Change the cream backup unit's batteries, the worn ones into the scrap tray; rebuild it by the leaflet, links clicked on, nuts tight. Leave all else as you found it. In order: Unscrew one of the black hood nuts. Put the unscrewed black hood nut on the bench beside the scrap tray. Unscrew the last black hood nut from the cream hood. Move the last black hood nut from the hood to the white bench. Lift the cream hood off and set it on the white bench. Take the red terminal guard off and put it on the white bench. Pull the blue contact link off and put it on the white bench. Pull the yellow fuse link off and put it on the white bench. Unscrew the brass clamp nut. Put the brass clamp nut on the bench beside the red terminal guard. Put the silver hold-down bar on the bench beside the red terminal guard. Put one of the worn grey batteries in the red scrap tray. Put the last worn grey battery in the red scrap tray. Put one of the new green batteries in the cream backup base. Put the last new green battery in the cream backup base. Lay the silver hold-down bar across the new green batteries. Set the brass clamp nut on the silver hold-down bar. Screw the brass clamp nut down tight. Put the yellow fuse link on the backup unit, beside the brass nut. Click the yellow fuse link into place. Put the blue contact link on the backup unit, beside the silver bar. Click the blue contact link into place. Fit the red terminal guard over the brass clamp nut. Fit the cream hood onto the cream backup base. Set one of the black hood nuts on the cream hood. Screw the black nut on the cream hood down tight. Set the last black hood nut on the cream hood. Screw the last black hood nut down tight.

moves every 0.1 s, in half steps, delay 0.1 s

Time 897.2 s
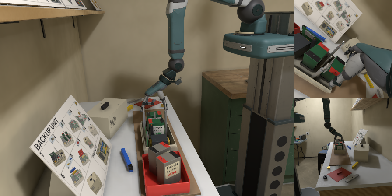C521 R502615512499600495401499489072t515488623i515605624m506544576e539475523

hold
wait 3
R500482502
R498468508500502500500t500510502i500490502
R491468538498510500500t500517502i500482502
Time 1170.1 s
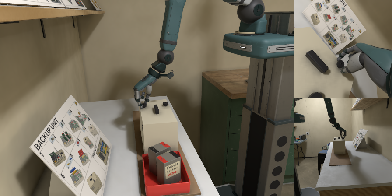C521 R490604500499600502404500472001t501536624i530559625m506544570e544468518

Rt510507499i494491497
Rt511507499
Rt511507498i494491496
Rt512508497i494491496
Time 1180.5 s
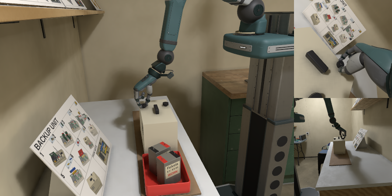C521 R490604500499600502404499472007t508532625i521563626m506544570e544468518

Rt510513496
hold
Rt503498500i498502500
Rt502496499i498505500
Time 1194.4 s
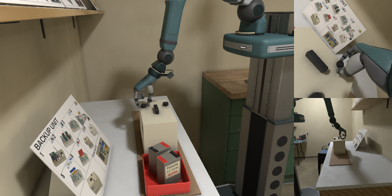C521 R490604500499600502404500472015t510526625i521568626m507544571e544468518

Rt493509499i507492499
Rt502511499i498489498
Rt509513498i493486496
Rt511513498i493486496
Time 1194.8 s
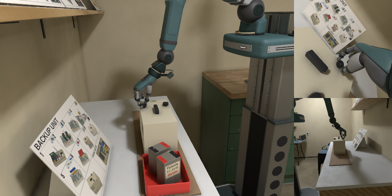C521 R490604500499600502404500472001t501536624i530560625m507544571e544468518

Rt512508499i494489496
Ri494489496
Rt513508498i493489496
Rt514509497i493489495
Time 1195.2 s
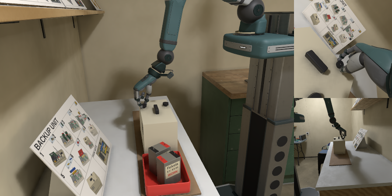C521 R490604500499600502404499472002t503536624i527560626m507544571e544468518

Rt515510497i493489495
Rt516510497i494488495
Ri495488496
Rt517512497
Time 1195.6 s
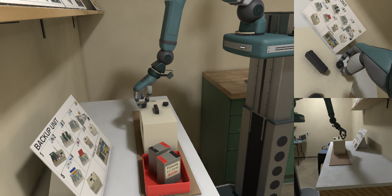C521 R490604500499600502404499472004t503534623i519562625m507544571e544468518

hold
Rt514507498i500492497
Rt514497500i499501499
Rt514492501i498506500
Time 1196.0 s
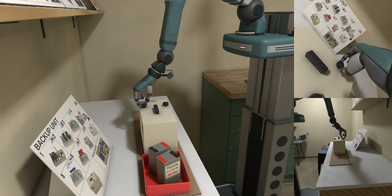C521 R490604500499600502404499472007t504532623i517563625m507544571e544468517

hold
Rt503497500
Ri500501500
Rt499500501
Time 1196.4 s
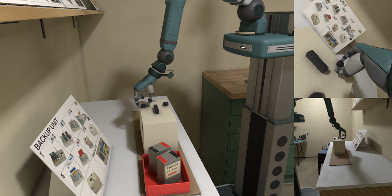C521 R491604500499600502404500472016t516526624i515568625m507544571e544468518

Rt500500501
Rt499500500m500500502
Rt499500500
hold
R500492500m499500502
R500476500
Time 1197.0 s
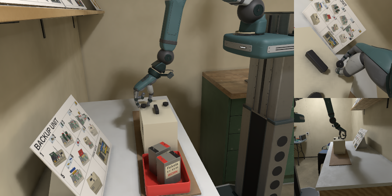C521 R490604500499600502404500472016t515525624i515569625m507544572e544468518

R506452502500500498500t500488500i500512500
R516428506500500496500t500478500i500522500m500499501
R536420511502502492500t500480500i500519500
R564432519502502486500
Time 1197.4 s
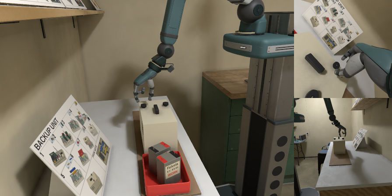C521 R492595501500600502404501472032t515515625i515580626m506544574e549460519

R585452524504502482500
R597470528504504480500
R597480528504504478500
R595486526504504480500
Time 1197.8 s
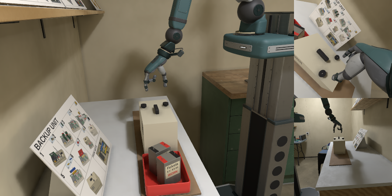C521 R508584505511599504404511474049t515503624i515590626m506543574e560446522

R580488522504504482500
R558492517502502486500
R532496509
R512500504502500496500
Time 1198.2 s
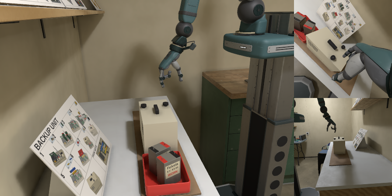C521 R525581510522597505405523477049t515503624i515590626m506543574e567440524

R502500502
hold
R500500500
hold
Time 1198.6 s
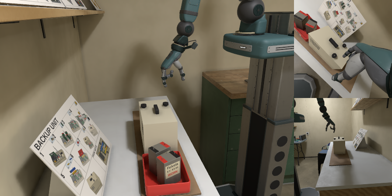C521 R526581511524597506406524477049t515503624i515590626m506543574e568440525

hold
hold
hold
hold
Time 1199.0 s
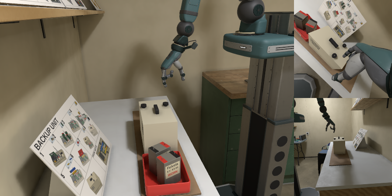C521 R526581511524597506406524477049t515503624i515590626m506543574e568440525

hold
hold
hold
hold
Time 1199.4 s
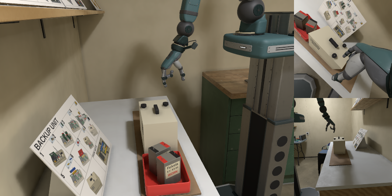C521 R526581511524597506406524477049t515503624i515590626m506543574e568440525

done
